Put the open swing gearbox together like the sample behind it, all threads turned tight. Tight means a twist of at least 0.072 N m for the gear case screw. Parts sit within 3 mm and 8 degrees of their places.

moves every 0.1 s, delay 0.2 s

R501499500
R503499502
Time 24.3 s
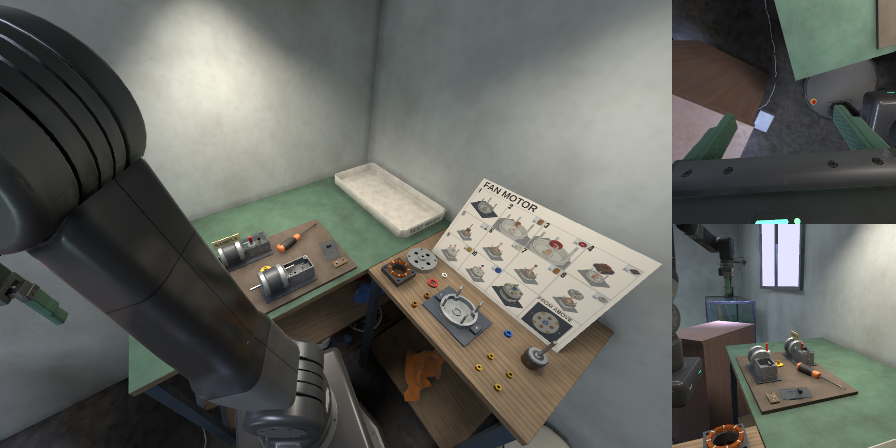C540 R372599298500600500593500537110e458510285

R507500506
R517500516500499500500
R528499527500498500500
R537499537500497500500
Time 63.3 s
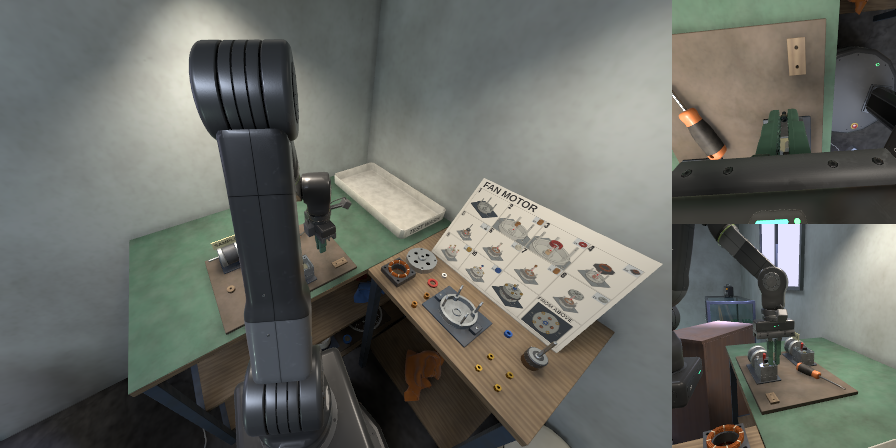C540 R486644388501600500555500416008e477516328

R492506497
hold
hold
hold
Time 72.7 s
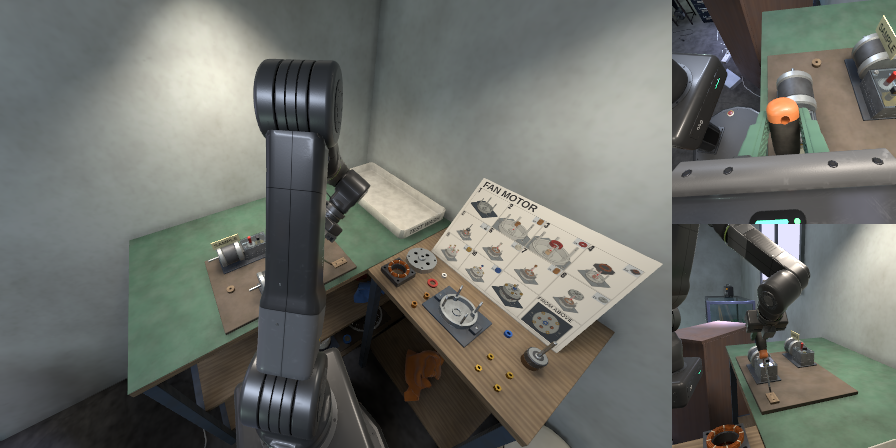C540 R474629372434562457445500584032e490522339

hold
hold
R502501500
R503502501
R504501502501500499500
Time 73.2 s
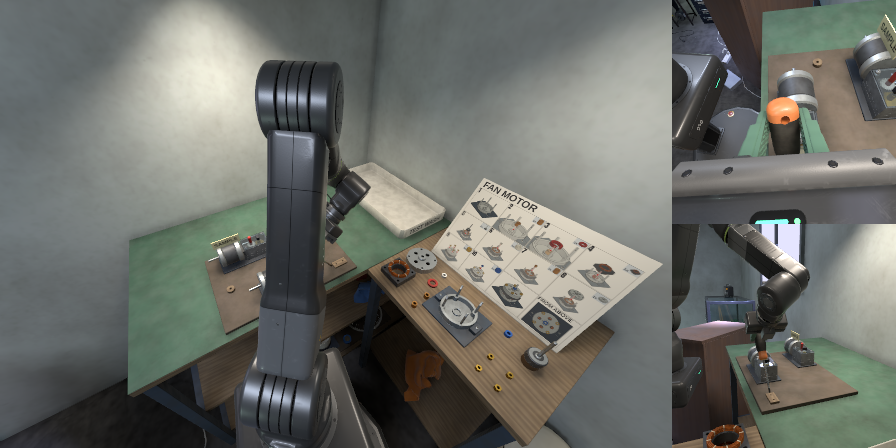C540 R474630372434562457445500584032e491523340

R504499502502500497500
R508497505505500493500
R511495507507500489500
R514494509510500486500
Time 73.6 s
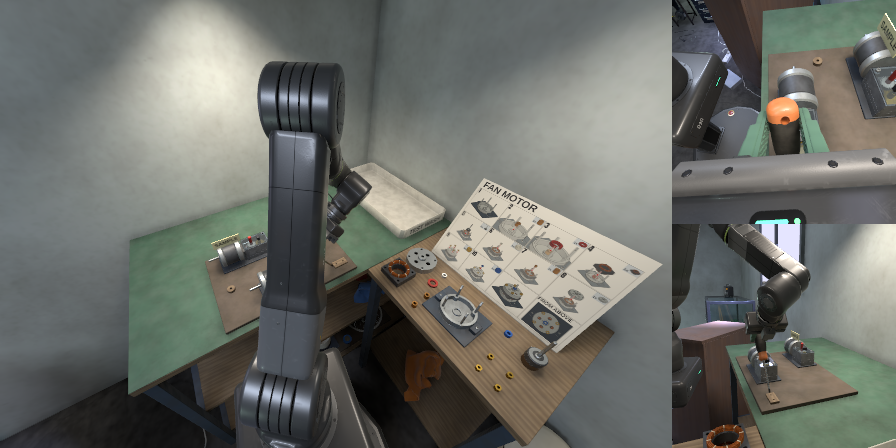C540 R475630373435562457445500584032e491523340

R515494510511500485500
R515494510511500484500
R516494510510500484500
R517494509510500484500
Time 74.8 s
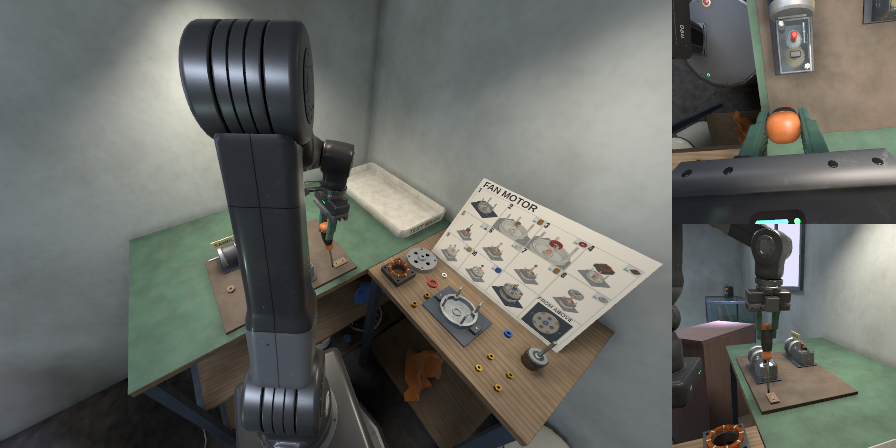C540 R493624385487599491446500584032e483512317

R505499503504500494500
R503499501502500496500
hold
hold
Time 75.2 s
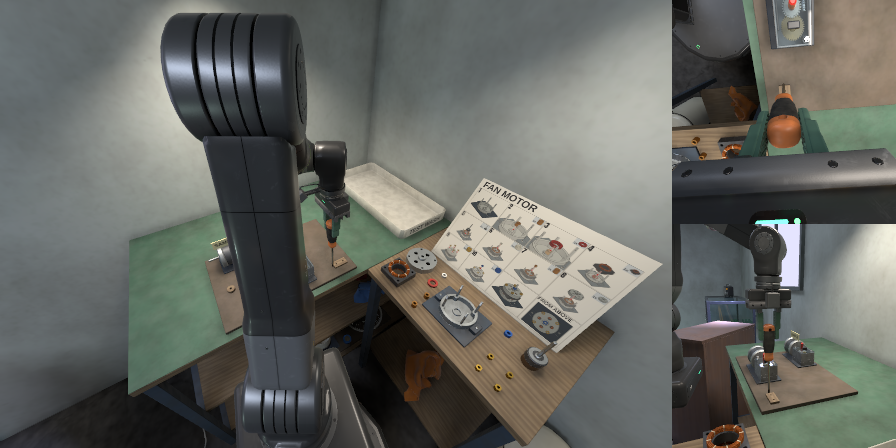C540 R497624388499600500445500584031e482511314

R501499499501500499500
hold
hold
R500497499
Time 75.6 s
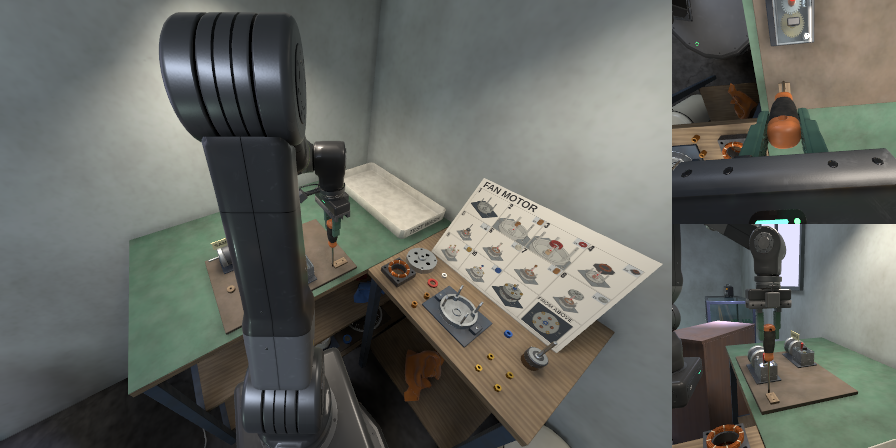C540 R498623388500600500445500584031e482511314

R500492499
R497481499500496499500
R492471499500490500500
R483465498499479500500
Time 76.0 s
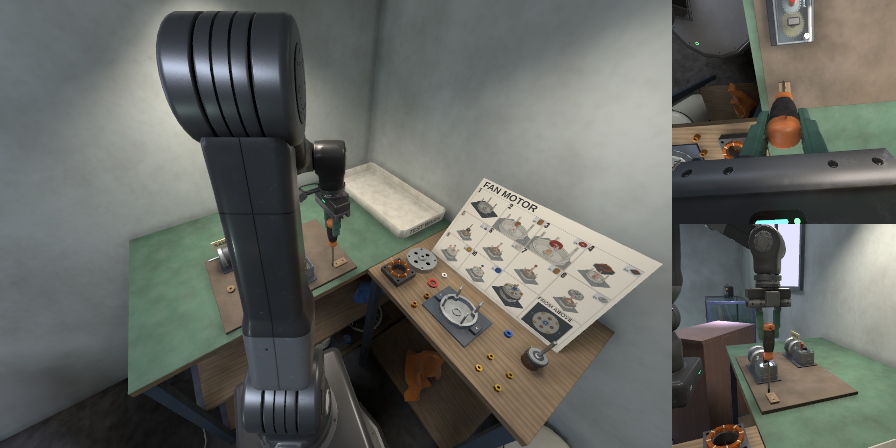C540 R498622388501600501445500584031e482511313

R474465497499468500500
R467474496500459500500
R465484496500454500500
R467493497500457500500
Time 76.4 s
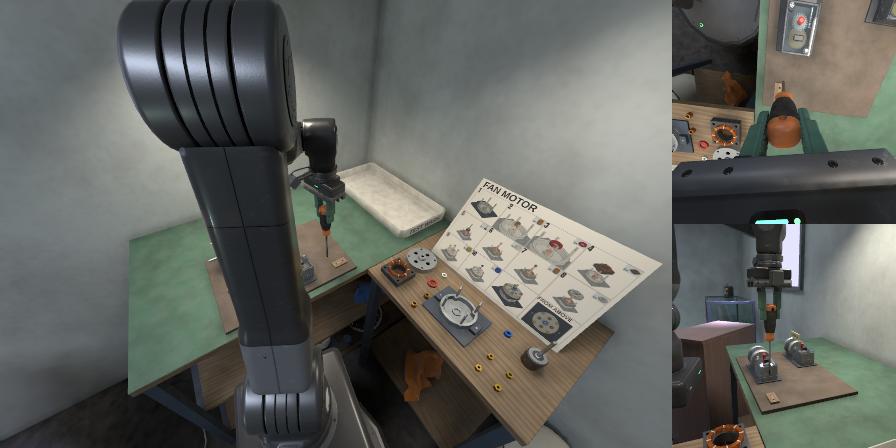C540 R491609387501600500424501564031e481509305

R472498498500464501500
R482500498499476501500
R490500499499487500500
R496500499500495500500
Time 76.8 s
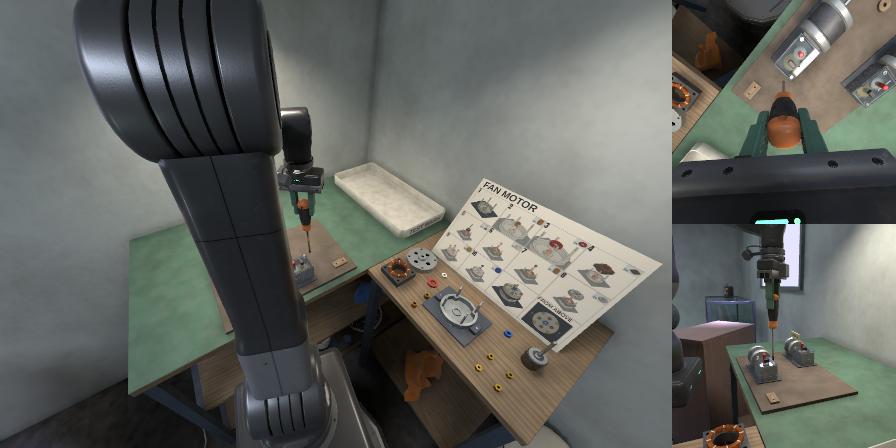C540 R478605386501600501400501509031e479509301

hold
hold
hold
R500502500500500501500
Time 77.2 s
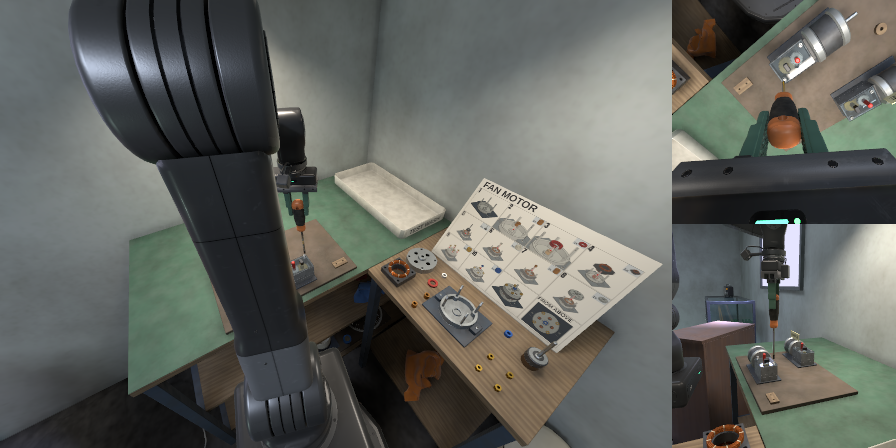C540 R475605385501600500400501497031e479509301

R499505500
R499506500
R499505500500501500500
R500505499500507500500
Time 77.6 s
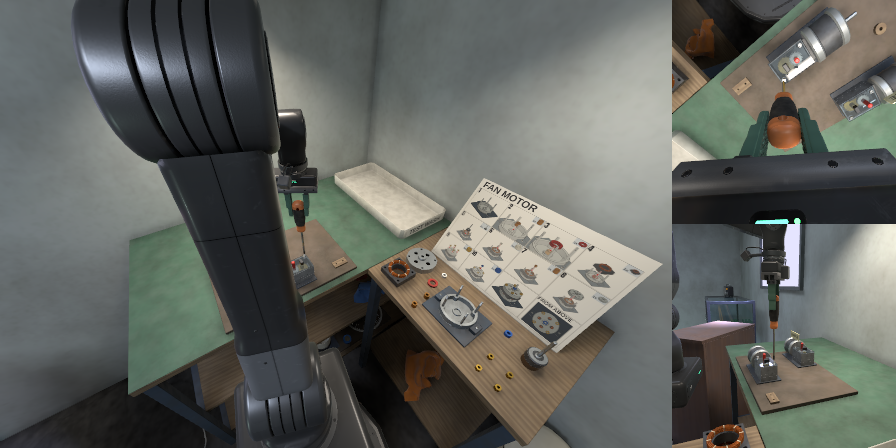C540 R475606386500600500400500497031e479509302

R500504499500512500500
R500503499500509500500
hold
hold
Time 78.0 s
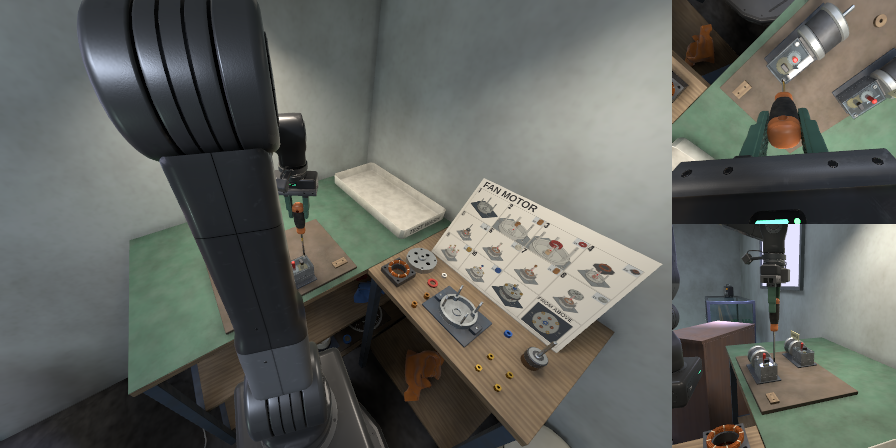C540 R475608386500600500400500506031e478509303

R500503500500525500500
R501503500500549500500
R501503500500559500500
R501503500500560500500
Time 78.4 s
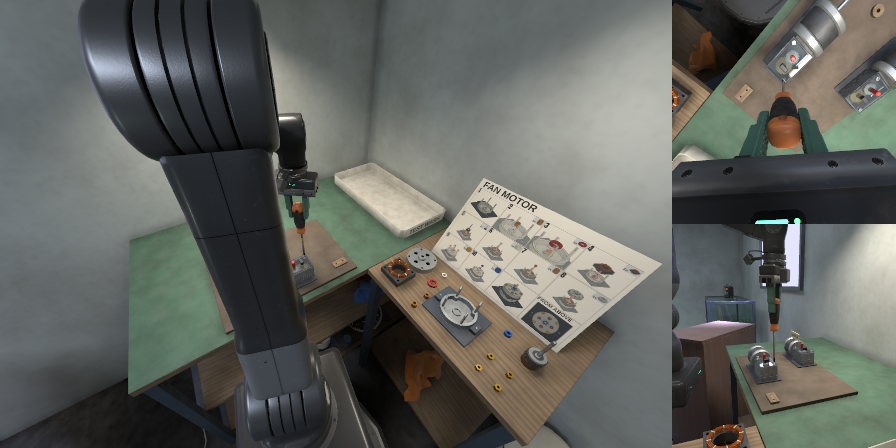C540 R475608386500600500402500521031e478509303

R501503500500560500500
R501503499500560500500
R501503499500560500500
R501503499500560500500
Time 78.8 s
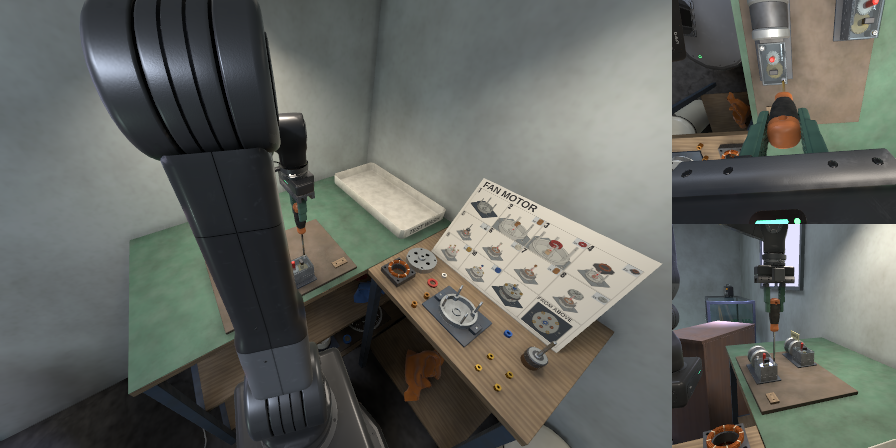C540 R475608386500600500453500588031e478509303

R501503499500560500500
R501503498500561500500
R501503498500561500500
R501503498500560499500
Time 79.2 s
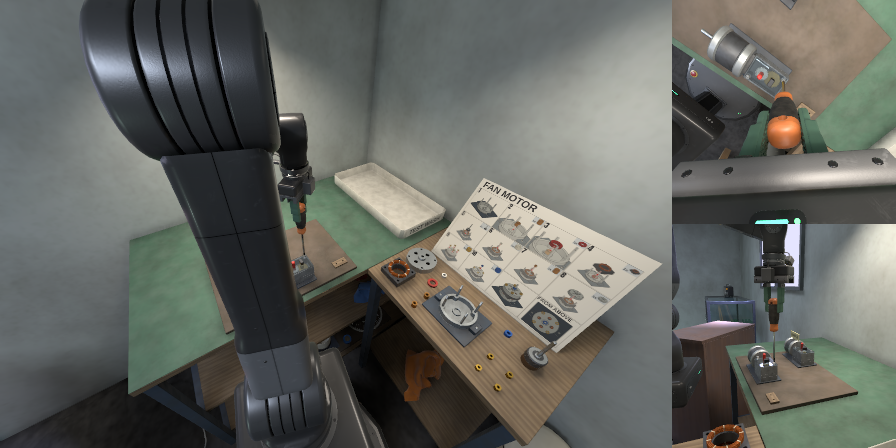C540 R475608386500600500537500593031e478509303

R501503499500560499500
R501503499500560499500
R500503499500561500500
R500503498500561499500
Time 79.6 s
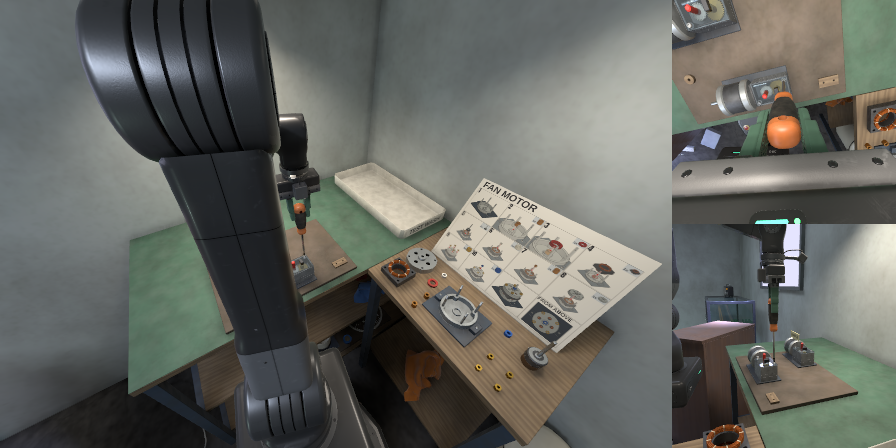C540 R475608385500600500595500532031e479509302

R500503498499560499500
R500503499499560500500
R500503499499560500500
R500503499499560499500
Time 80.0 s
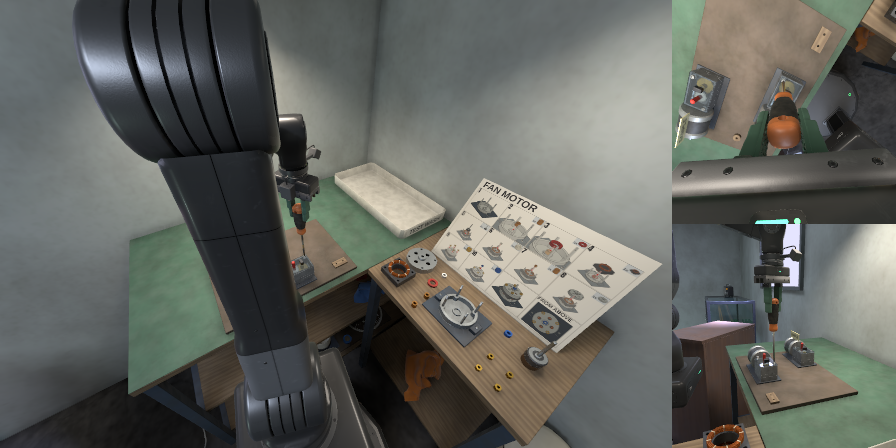C540 R475608385500600501585501447031e479509302

R499503499499560499500
R500503499499557499500
R500499499499536500500
R500496499499510500500
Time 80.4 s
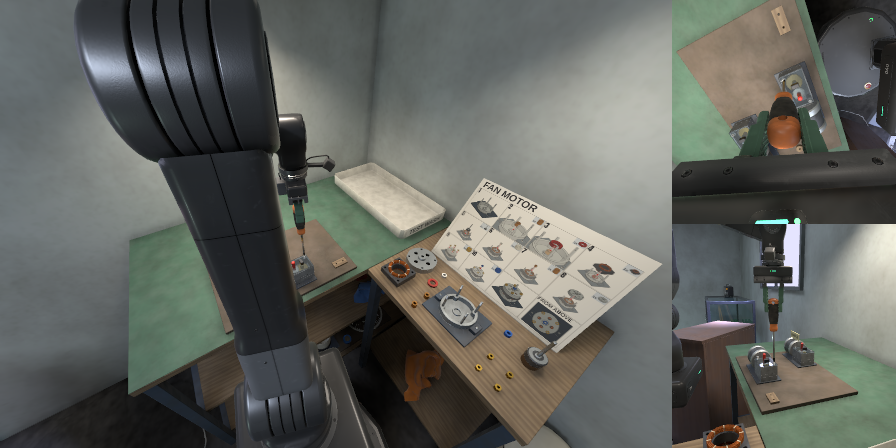C540 R475608385500600500515500401031e479509302

R500495498500478499500
R501497499500453500500
R501499499500442500500
R501500499500440500500
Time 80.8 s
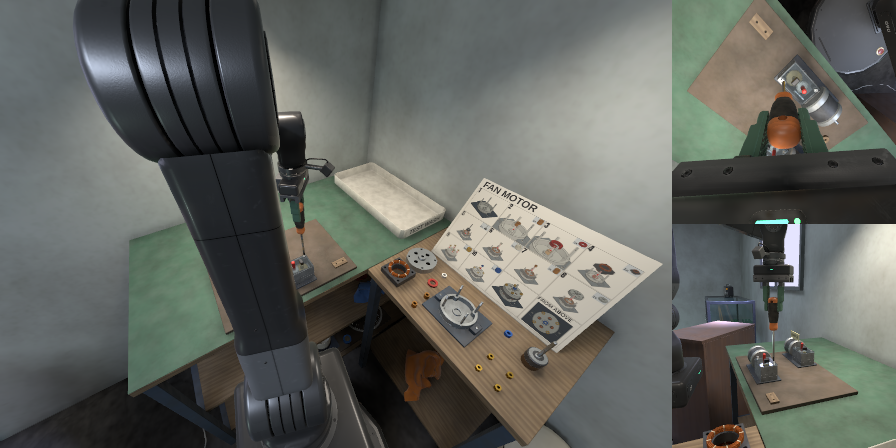C540 R475607385500600500497500400031e478509301

R501499499500439500500
R501499499500439500500
R501499500500439500500
R501500500500439500500
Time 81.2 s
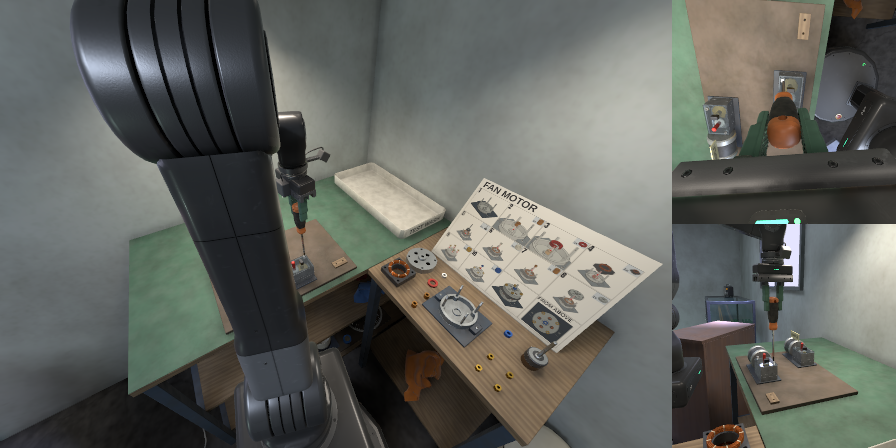C540 R475607385500600500574500433031e479509301

R501500501500439500500
R501500501500439500500
R500499500500439500500
R500499500500439500500
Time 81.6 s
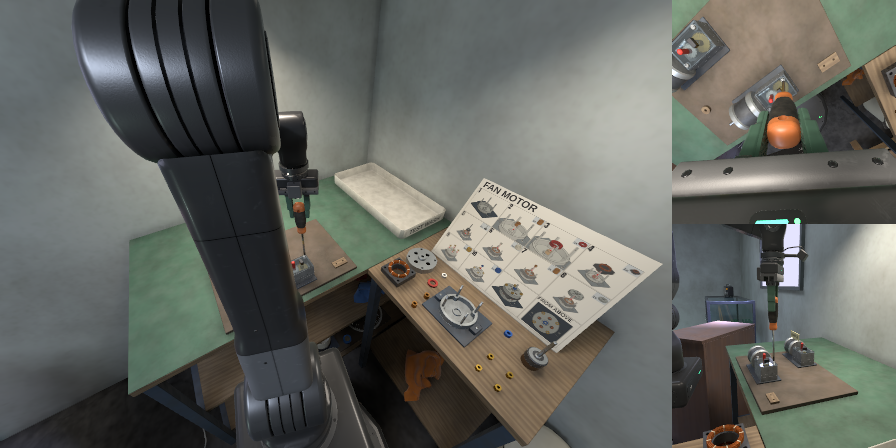C540 R476607385500600500599500516031e479509302

R500499500500439500500
R500499501500439500500
R499499500501439500500
R499500500501439500500
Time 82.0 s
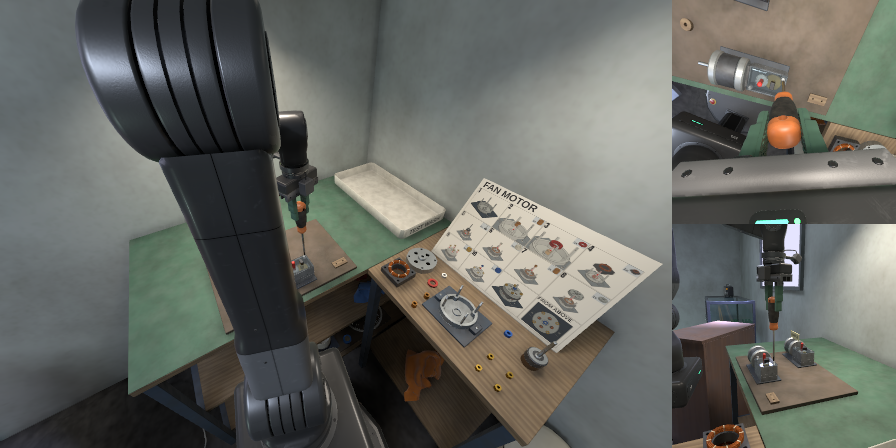C540 R476607386500600500549500587031e479509302

R499499500500438500500
R499499500500438500500
R498499499500439500500
R499500499500439500500
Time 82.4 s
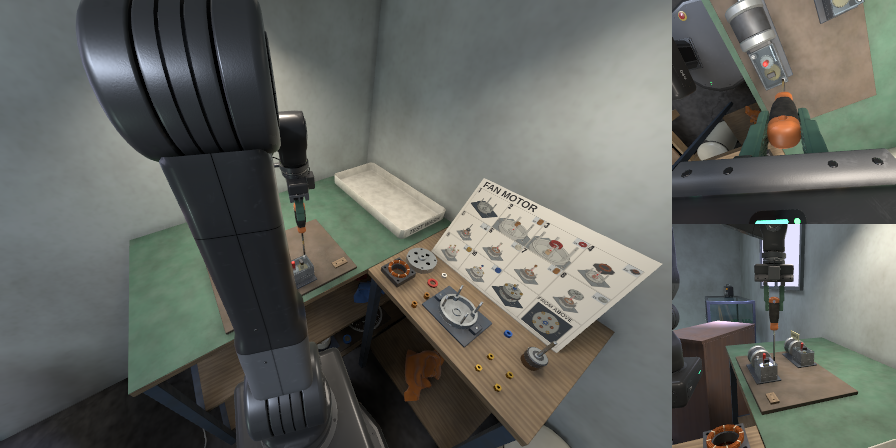C540 R475607386500600500463500593031e478509302

R499500499500439500500
R499500499500444500500
R499503498500471500500
R500507499500498500500
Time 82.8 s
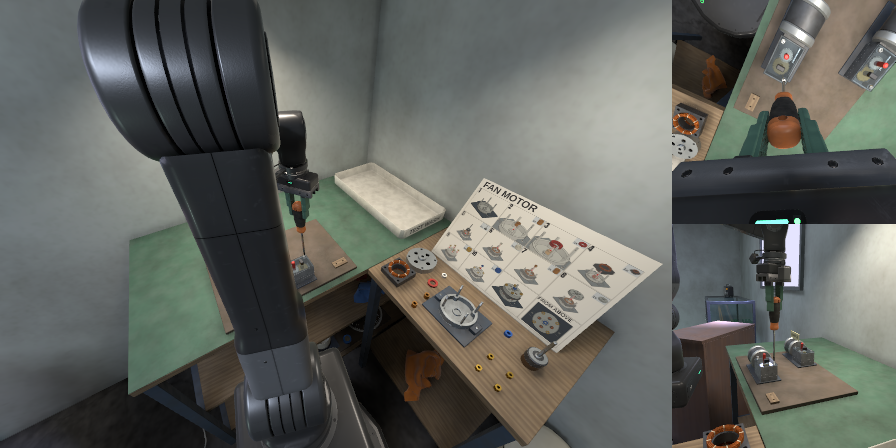C540 R475607386500600500404500529031e478509303

R500506499500507501500
hold
R500503499500501500500
hold
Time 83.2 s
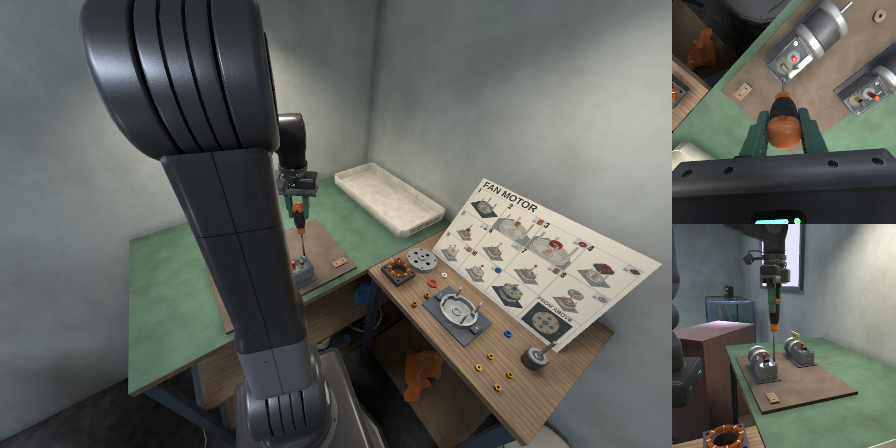C540 R475608386500600500400500508031e478509303

hold
R500503500500525500500
R501503500500549500500
R501503500500559500500
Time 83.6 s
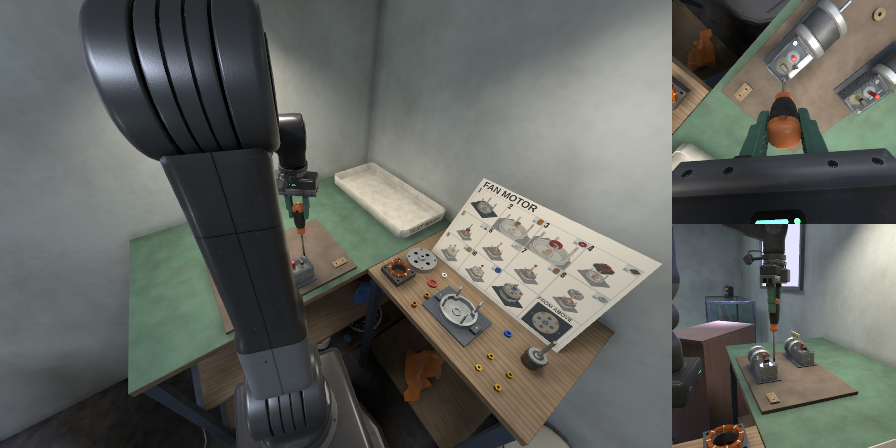C540 R475608386500600500401500512031e478509303

R501503500500560500500
R501503499500561500500
R501503499500561500500
R501503499500560500500
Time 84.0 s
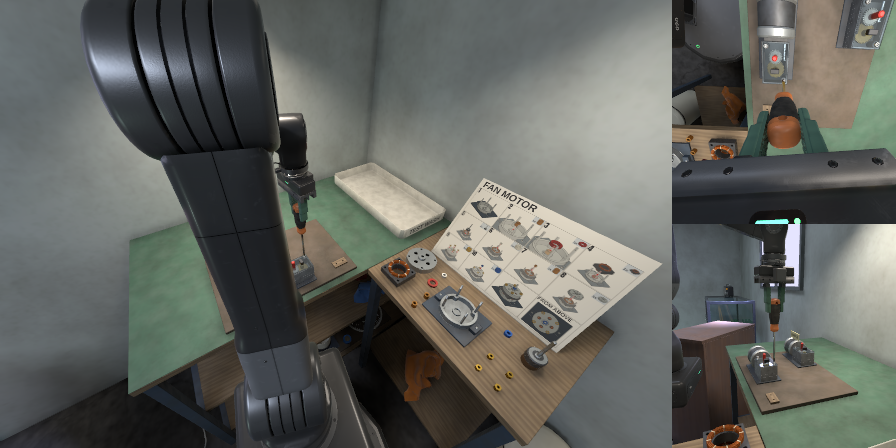C540 R475608386500600500443500582031e478509303

R501503499500560500500
R501503499500561500500
R501503499500561500500
R501503499500561500500
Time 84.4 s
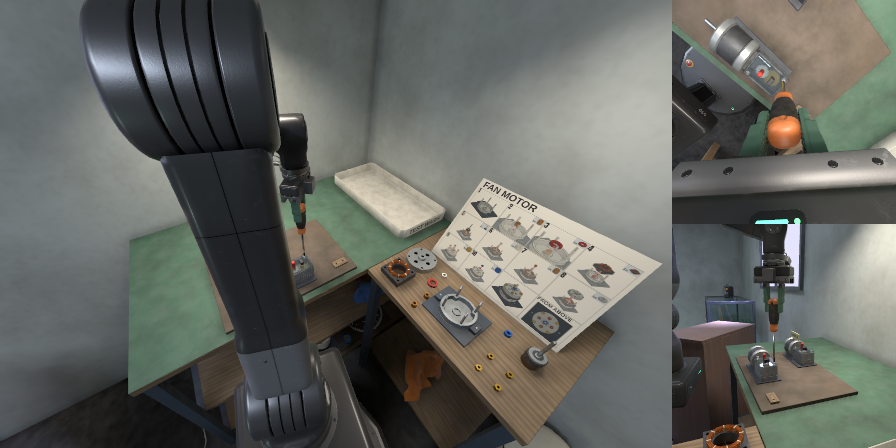C540 R475608386499600500526500597031e478509303

R501503498500561499500
R500503498500561499500
R500503498500560499500
R501503499500560500500
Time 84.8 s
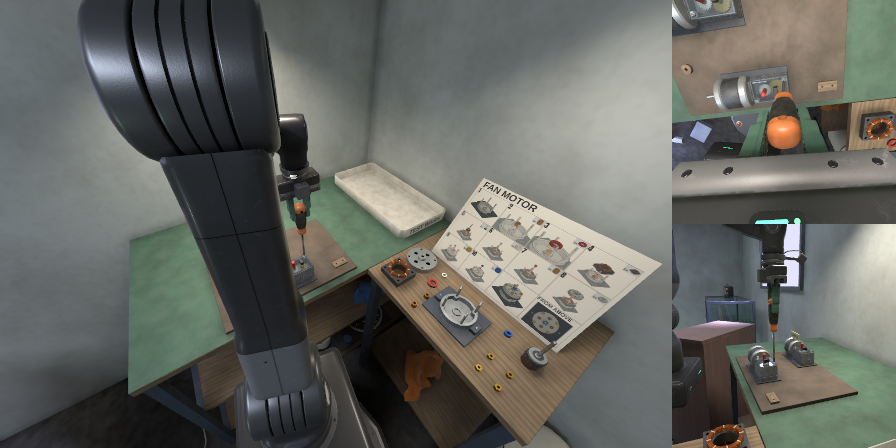C540 R475608385499600500591500541031e479509302

R501503499499561500500
R500503499499561500500
R499503499499561499500
R499503499499561499500
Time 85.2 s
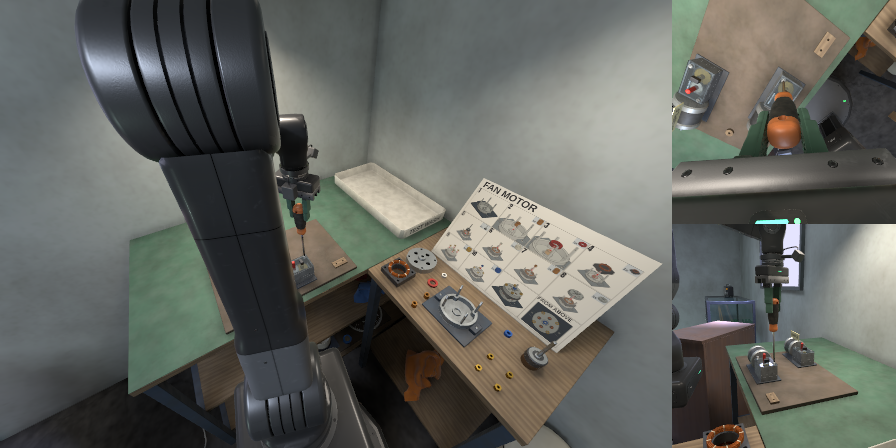C540 R475608385499600500590501457031e479509302

R500503499499561499500
R500503499500560500500
R500502499500556500500
R500498499499536500500
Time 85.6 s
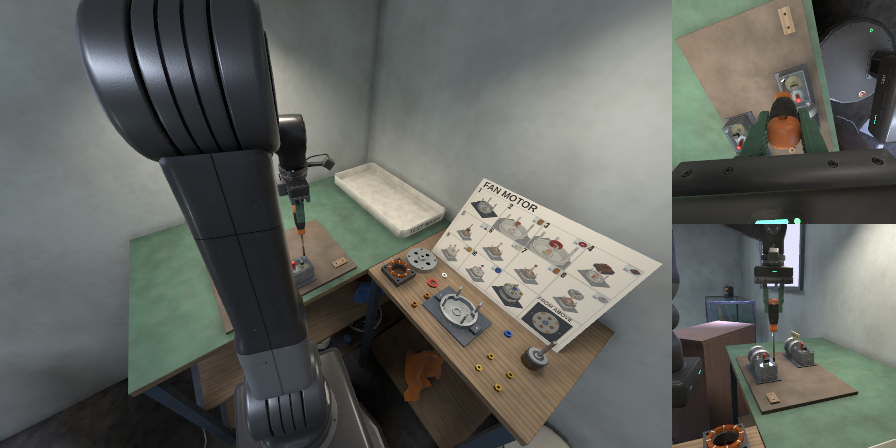C540 R475608385500600500525500403031e478509302

R500494499499511499500
R500494499500478499500
R500497498500453500500
R501499499500441500500
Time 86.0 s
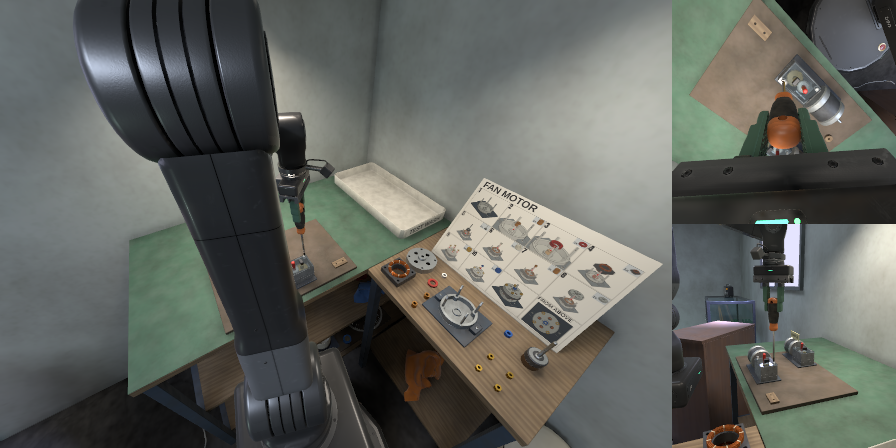C540 R475607385500600500488500401031e478509302

R501500499500439500500
R501500499500439500500
R501499499500439500500
R501499500500439500500
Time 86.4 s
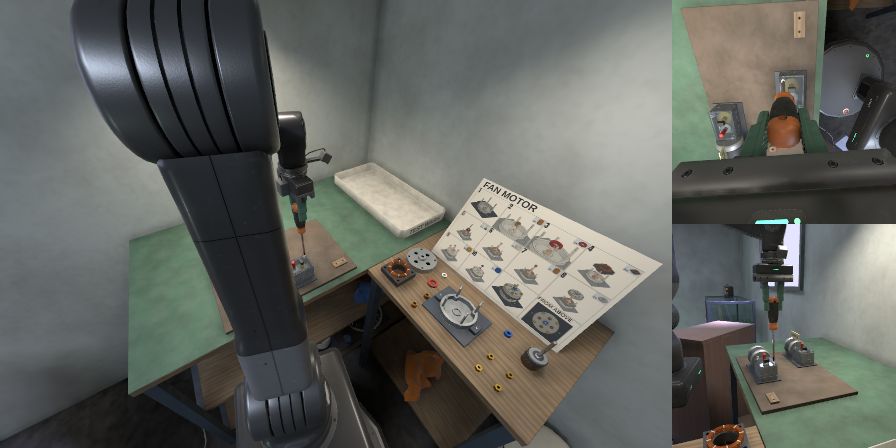C540 R475607385500600500567500426031e479509301

R501499500500439500500
R501500500500439500500
R501500501500439499500
R500500501500439499500
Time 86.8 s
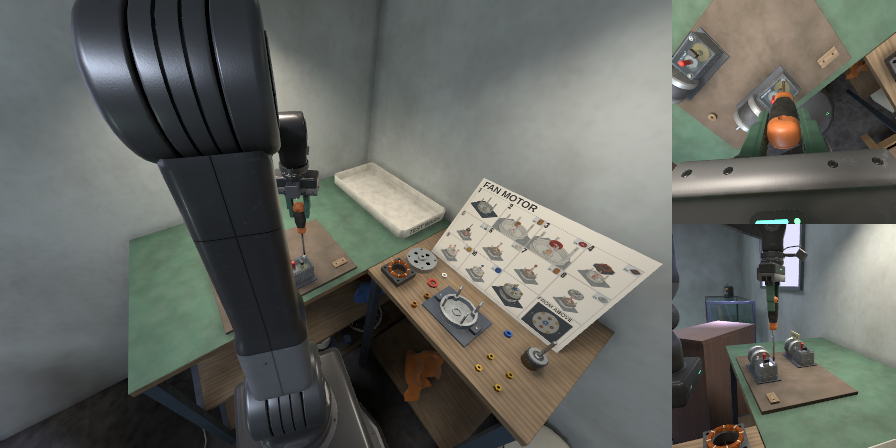C540 R476607385500600500600500505031e479509301

R500499500500439500500
R500499500500439500500
R500499500500439500500
R499500500500439500500
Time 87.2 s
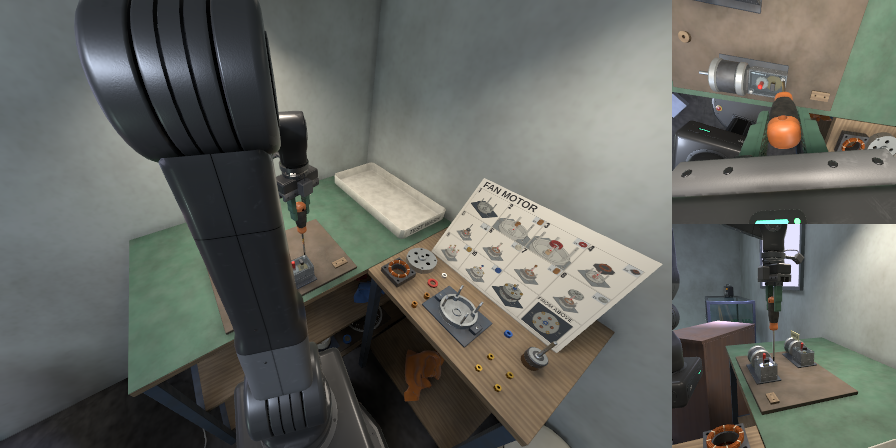C540 R476607386500600500558500581031e479509302

R499499500500439500500
R499499500500439500500
R499499500500439500500
R498500500500439500500
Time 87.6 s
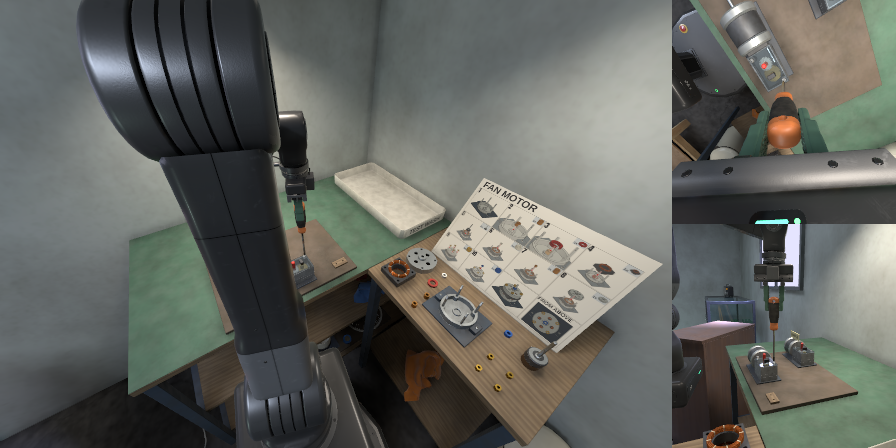C540 R475607386500600500473500596031e479509302

R498499499500439501500
R499499499500439501500
R500500499501444500500
R500504499501470500500
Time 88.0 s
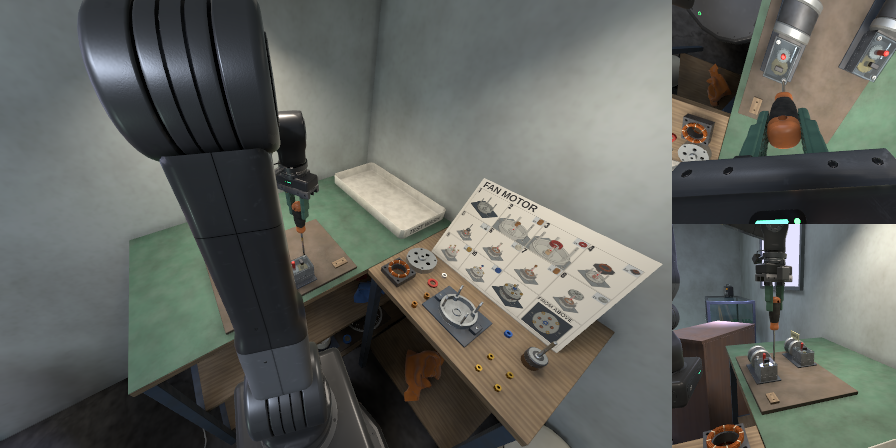C540 R475607386500600499404500529031e478509303

R500507499500498500500
R500505499500507500500
R500502499
hold
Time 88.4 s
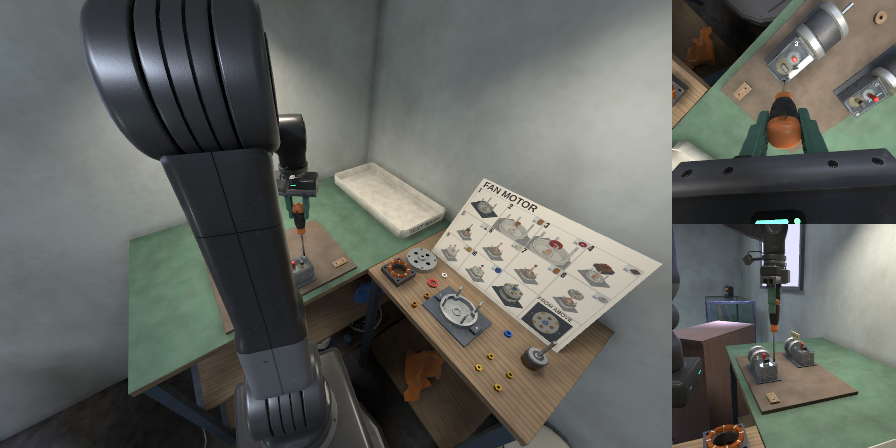C540 R475608386500600500400500508031e478509303

hold
R500502500499525500500
R501502500500549500500
R501502500500559500500
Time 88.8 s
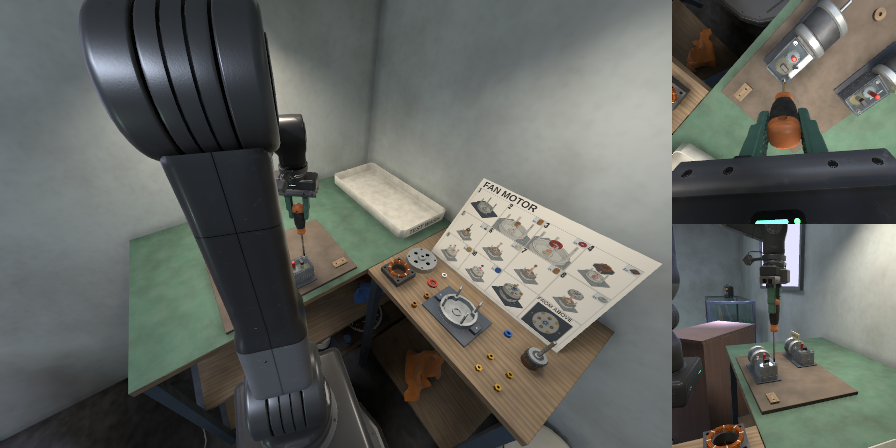C540 R475608386500600500401500512031e478509303

R501502499500560500500
R501502499500560500500
R501502499500561500500
R501502499500561500500
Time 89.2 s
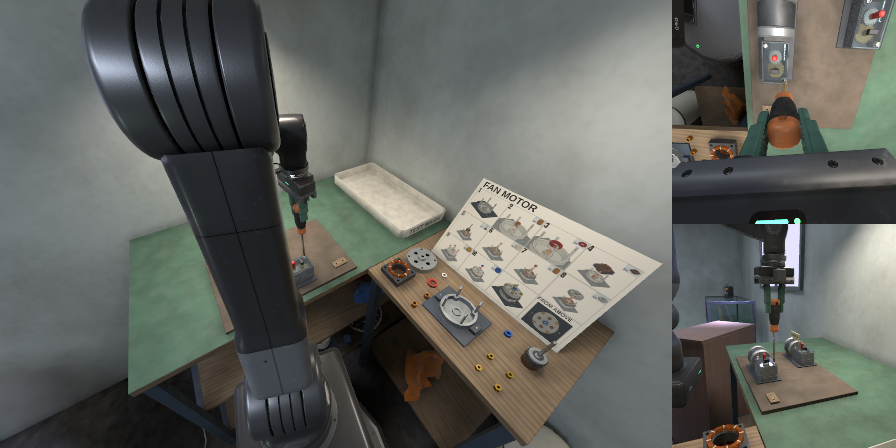C540 R475608386500600500443500582031e478509303

R501502499500560500500
R501502499500560500500
R501502499500561500500
R501502498500561499500
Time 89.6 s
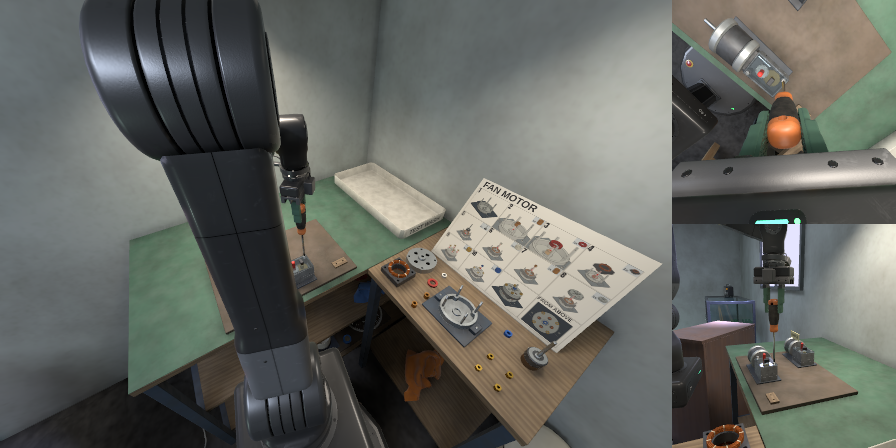C540 R475608386499600500526500597031e478509303

R501502498500561499500
R501502498500560499500
R500502499499560499500
R500502499499561499500
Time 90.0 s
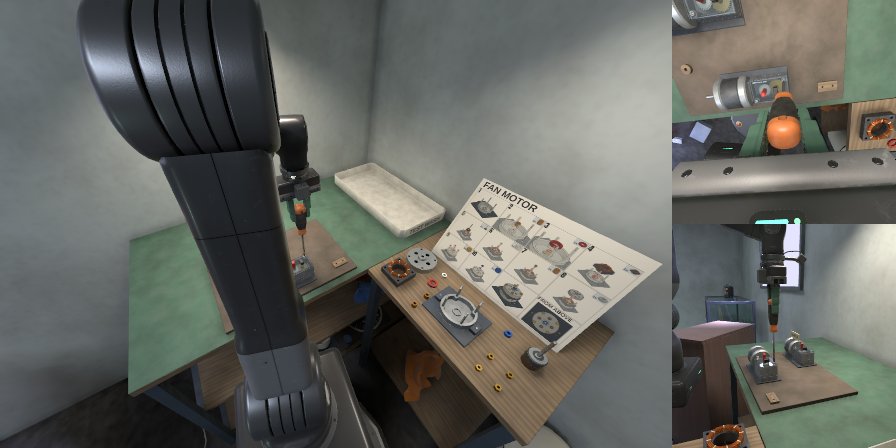C540 R476608385499600501591500542031e479509302

R500502498500561499500
R500502498500561499500
R500502499499560500500
R500502499499560500500
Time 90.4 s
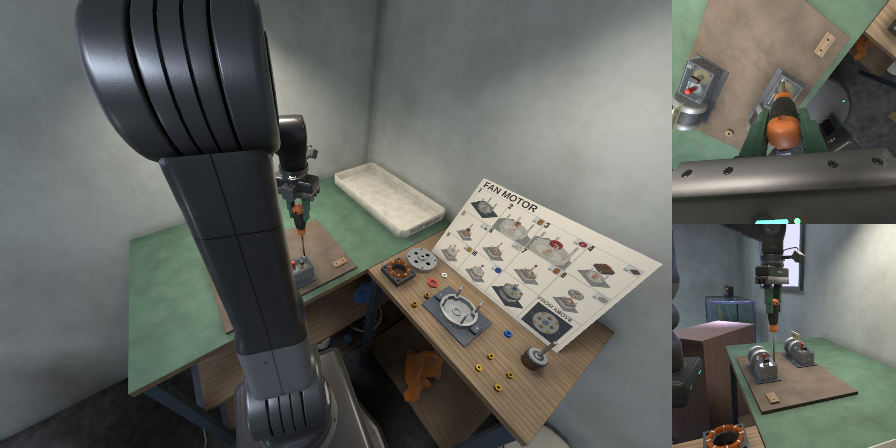C540 R475608385500600501590501457031e479509302

R500502499499561499500
R499502499499561499500
R499502499499556500500
R500498499499536500500
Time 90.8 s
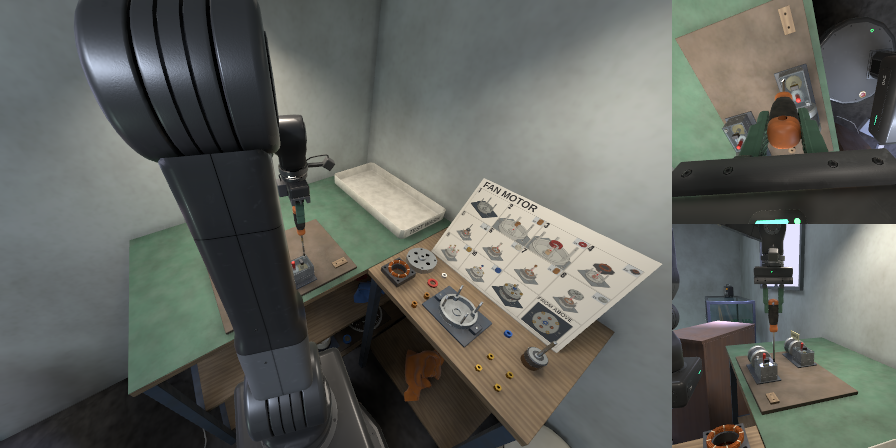C540 R475608385500600501525501403031e479509302

R500494499499510500500
R500494499499478499500
R501497498500453500500
R501499498500442500500
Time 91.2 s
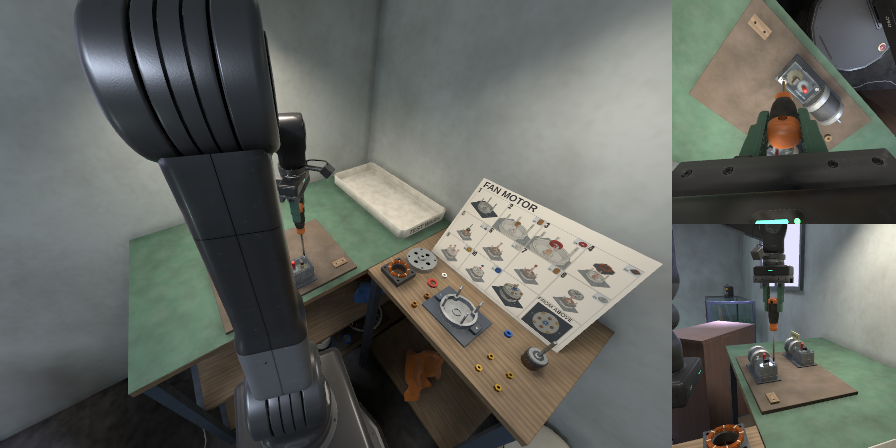C540 R475607385500600500497500400031e478509302

R501499499500440500500
R501500500500439500500
R501500500500439500500
R501500499500439500500
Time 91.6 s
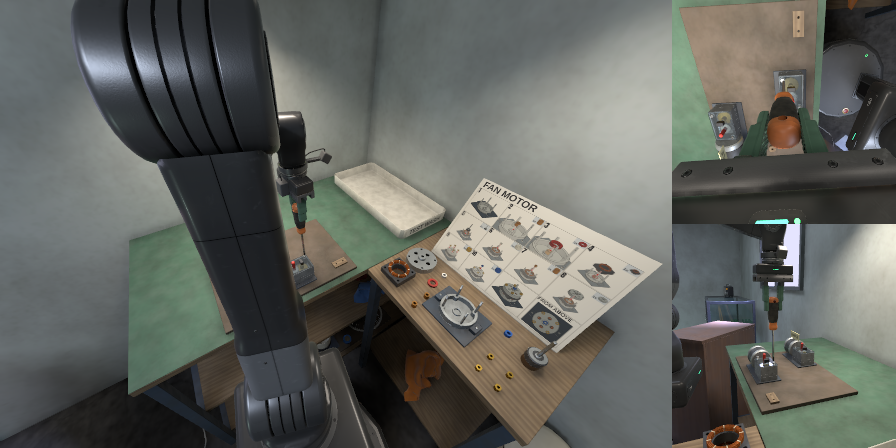C540 R475607385500600500566500425031e479509301

R501499499500439500500
R501499500500439500500
R501499501500439500500
R500500501500439500500
